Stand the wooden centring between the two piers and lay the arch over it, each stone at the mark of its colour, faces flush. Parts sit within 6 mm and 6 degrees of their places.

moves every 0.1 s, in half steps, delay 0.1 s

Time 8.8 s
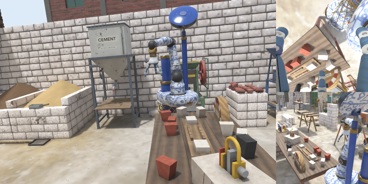C511 R530545674500600500597500523142t500418647i571541647m429541647e581479738

hold
B499499501
B497496502
B494492505
B491488508
B488484511
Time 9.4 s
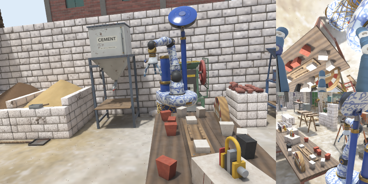C511 R528545675500600500597501524142t500418647i571541647m429541647e579479739

B485480513
B483477515
B481473517
B478470519
B476468520
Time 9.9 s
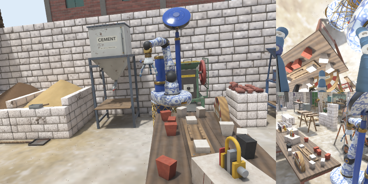C511 R518545677499600500596501529142t500418647i571541647m429541647e566479743

B475466522
B473463524
B472461525
B471460525
B471459526
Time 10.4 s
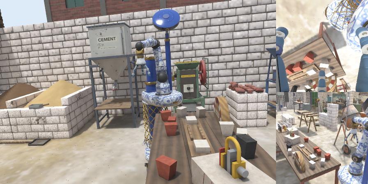C511 R501545680500600499593501537142t500418647i571541647m429541647e544479750

B470458526
B470459526
B470460526
B471460526
B472462524
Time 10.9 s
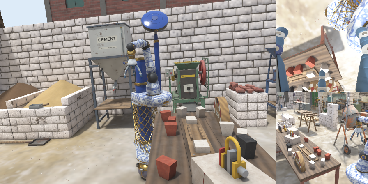C511 R481545682500600499589501546142t500418647i571541647m429541647e518479756

B473463524
B474465523
B477467521
B479470518
B481474517
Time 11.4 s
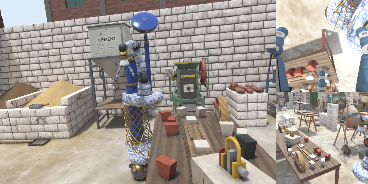C511 R466545682500600499585500552142t500418647i571541647m429541647e495479758

B483478515
B485481512
B488484510
B491488507
B495492505
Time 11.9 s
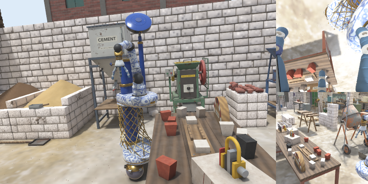C511 R455545681500600499582500557142t500418647i571541647m429541647e480479759

hold
B500497502
B500493505
B501486510
B503479515
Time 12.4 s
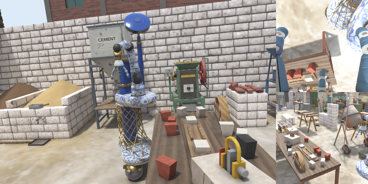C511 R454545680500600499582501558142t500418647i571541647m429541647e477479758

B504473519
B505467523
B506462527
B507457531
B507453534
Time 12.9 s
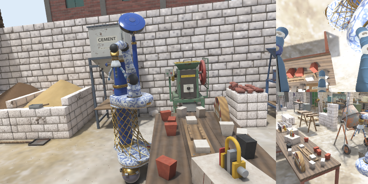C511 R448545665500600499576501565142t500418647i571541647m429541647e466479747

B508448536
B509444539
B510442541
B510440544
B510438544
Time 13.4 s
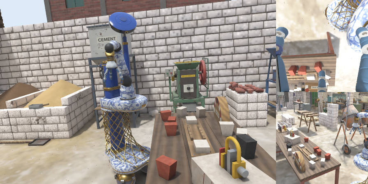C511 R442545641500600499567501575142t500418647i571541647m429541647e449479725

B510438544
B510437544
B510438544
B510440542
B510442542
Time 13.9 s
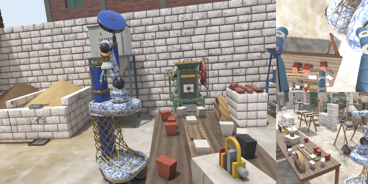C511 R438545611500600499554500584142t500418647i571541647m429541647e432479696

B509444540
B508447538
B508451534
B507456531
B506461528
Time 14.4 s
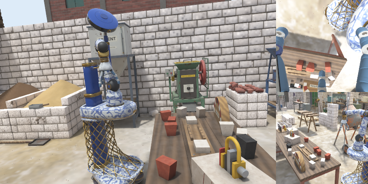C511 R440545586500600499542500591142t500418647i571541647m429541647e421479668

B505467524
B504472520
B503478515
B502484511
B501491506
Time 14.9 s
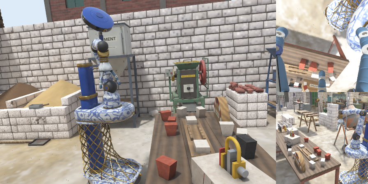C511 R442545573500600500535500594142t500418647i571541647m429541647e417479651

B501496503
B505495502
B511488505
B519480508
B525473511
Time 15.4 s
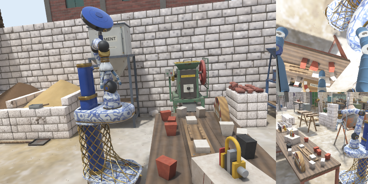C511 R445545568500600499533501594142t500418647i571541647m429541647e418479646

B531467513
B536461515
B541456517
B544453519
B546451520
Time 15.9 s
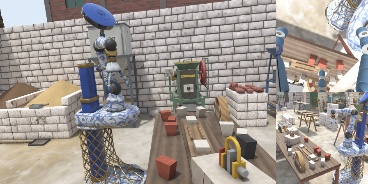C511 R460545544500600499528501596142t500418647i571541647m429541647e428479623

B548450520
B549448521
B549448521
B547450520
B544454518
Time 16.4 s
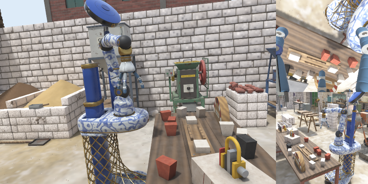C511 R484545514500600500521500598142t500418647i571541647m429541647e446479591

B540457517
B536462515
B531466513
B525473511
B518480508
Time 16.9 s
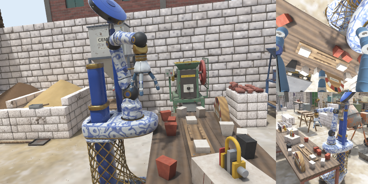C511 R503545493500600500515500599142t500418647i571541647m429541647e462479565

B511488505
B505494502
hold
hold
hold
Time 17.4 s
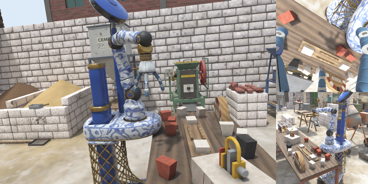C511 R507545488500600499514500599142t500418647i571541647m429541647e466479559

hold
Rt500504499i497499499m503499499
Rt500502499i489494503m511494503
Rt500503500i484491505m516491505
Rt500507501i483490504m517490504
Ri487492502m513492502
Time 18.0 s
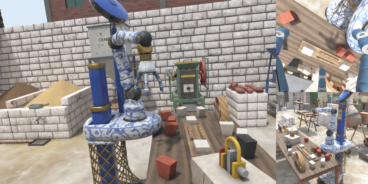C511 R507545488500600499514501599132t500421646i562536649m438536649e466479559

Rt500507501i491495500m509495500
Rt500507500i493496499m507496499
Rt500508499i494496498m506496498
Rt500508499i494496498m506496498
Ri494496498m506496498
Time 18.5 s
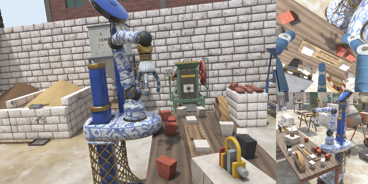C511 R507545488500600499514501599099t500433647i546526650m454526650e466479559

Ri494496497m506496497
hold
R500496500
R504474504i499500500m501500500
R515452511
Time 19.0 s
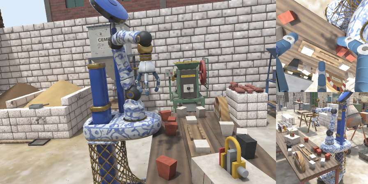C511 R507545488500600499514500599083t500438646i538521646m462521646e466479559

R541458528500504500500
R569478548500510500500
R586496560500518500500
R592506564502526500500
R592512564502532500500
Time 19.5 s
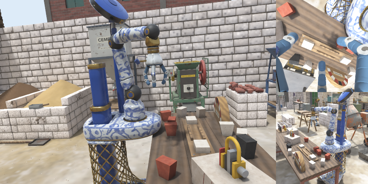C511 R520537497500600499521501598083t500438646i537522647m463522647e467478559

R592516564502536500500
R592518566500538500500
R590520564500538498500
R590522564502538498500
R592524564502538498500
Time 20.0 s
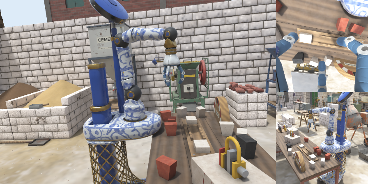C511 R544541514499600499550502586083t500438646i537522647m463522647e476477558

R594524564502538498500
R590524562500536498500
R590526562500536498500
R592526564502538498500
R592526564502538498500
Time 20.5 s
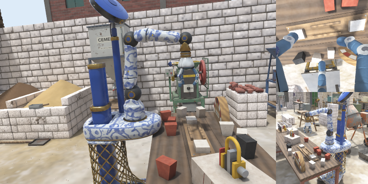C511 R565546528499600499574501568083t500438646i537522647m463522647e492477557

R590526562500538498500
R592528564500538498500
R592528564502538498500
R590528562502536498500
R592530562500536498500
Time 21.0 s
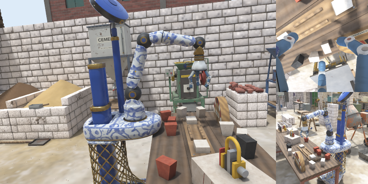C511 R592554547499600500593501536083t500438646i537522647m463522647e512481558

R592530562500538498500
R592530562500538498500
R590530560500538498500
R590532560500536498500
R592534560500534498500
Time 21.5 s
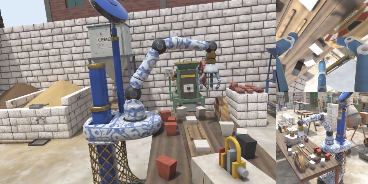C511 R615562563499600500600501503083t500438646i537522647m463522647e535493563

R590536558500528498500
R581536555500522496500
R569536546500514496500
R549538532
R534538519502502498500
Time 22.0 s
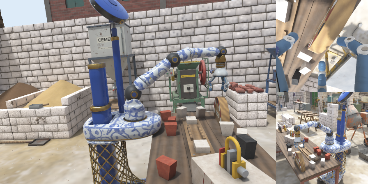C511 R637570578499600500598501480083t500438646i537522647m463522647e556517570

R517522508
hold
hold
R500500500500500500500
R500500500
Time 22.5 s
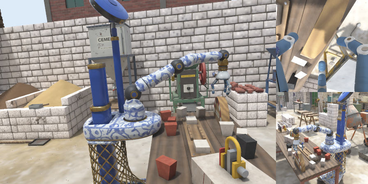C511 R641576581500600500598500479083t500438646i537522647m463522647e561525571

hold
R502502500
R506524499
R512550501
R510570501498500498500
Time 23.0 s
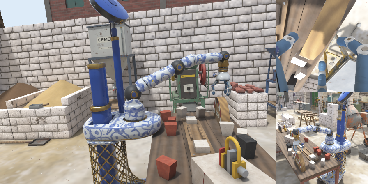C511 R642578581500600500598500479083t500438646i537522647m463522647e562527571

R504576500
R500564500
R500552500
R500528500
hold
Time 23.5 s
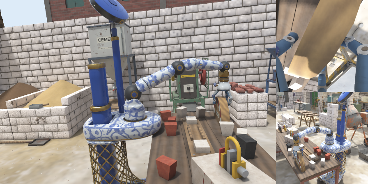C511 R643596581500600499598500479083t500438646i537522647m463522647e562528572

hold
hold
hold
Rt500521500i487493501m513493501
hold
Ri480488494m520488494
